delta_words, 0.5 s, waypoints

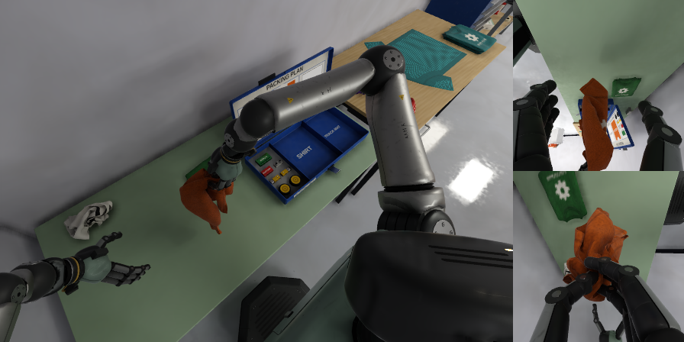R -104 620 346, -35 94 3, 59 24 -77, 0, tips 0 -8 145, 23 -10 141, 0 10 149, -23 -1 144. L -358 716 146, 33 85 40, -66 -10 75, 120, tips 0 69 145, 23 -68 147, 0 -68 147, -23 -68 147. Base. Camera 1053, 2 85 52, 100 -3 0

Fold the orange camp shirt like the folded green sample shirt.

R up 6 tipleft 1 open 1t500520488i500499500m500481492r500495497 L left 1 down 1 near 2 ccw 1 tipright 1 close 1t500500500i500500500m500500500r500500500 B500500500
